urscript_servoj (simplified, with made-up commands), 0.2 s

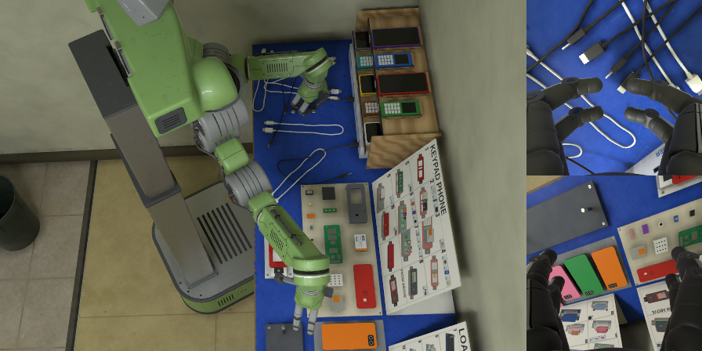R joints 88 -21 85 49 61 -149 -72, 98 -601 1007, 0 0 -100, 70 71 0, 126, tips 18 -74 147, 18 74 147, -18 74 147, -18 -74 147. L joints -29 -7 50 51 133 122 -3, 450 18 843, -3 11 -99, 98 19 -1, 24, tips 18 20 131, 18 -20 131, -18 -20 131, -18 20 131. Torso joints 784. Base. Camera -124 -968 2527, 17 44 -88, 88 -47 -6
right: servoj([1.5292, -0.3651, 1.4850, 0.8558, 1.0638, -2.5980, -1.2577])
right: rq_move(0)
right: set_thumb([0.018, -0.074, 0.147])
right: set_index([0.018, 0.074, 0.147])
right: set_middle([-0.018, 0.074, 0.147])
right: set_ring([-0.018, -0.074, 0.147])
left: servoj([-0.4982, -0.1198, 0.8754, 0.8931, 2.3239, 2.1366, -0.0559])
left: rq_move(207)
left: set_thumb([0.018, 0.020, 0.131])
left: set_index([0.018, -0.020, 0.131])
left: set_middle([-0.018, -0.020, 0.131])
left: set_ring([-0.018, 0.020, 0.131])
set_torso([0.784])
set_base([0.000, 0.000, 0.0000])

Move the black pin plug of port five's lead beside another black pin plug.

right: servoj([1.5284, -0.3647, 1.4839, 0.8567, 1.0628, -2.5968, -1.2580])
left: servoj([-0.5251, -0.2993, 0.9619, 0.9976, 2.3531, 2.0978, -0.3328])
left: rq_move(208)
left: set_index([0.018, -0.020, 0.130])
left: set_ring([-0.018, 0.019, 0.131])
set_base([0.000, 0.000, -0.0006])
